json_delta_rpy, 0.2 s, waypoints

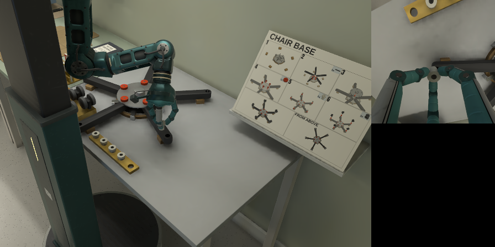R 195 -183 904, 0 0 -100, 77 64 0, 19, tips 0 -17 151, 16 9 152, -15 9 152. Base. Camera -430 -895 1640, 57 55 -61, 71 -70 4

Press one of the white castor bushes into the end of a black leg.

{"arm": {"position": {"x": 29.2, "y": 0.4, "z": -6.1}, "rotation": {"roll": 0.0, "pitch": 0.0, "yaw": 6.0}, "grip": 0.03, "thumb": {"thumb_x": 0.0, "thumb_y": 15.4, "thumb_z": -8.2}, "index": {"index_x": -22.9, "index_y": -12.9, "index_z": -14.9}, "middle": {"middle_x": 21.6, "middle_y": -12.2, "middle_z": -13.5}}, "base": {"forward": -0.1, "left": 0.0, "turn_left": 0.0}}
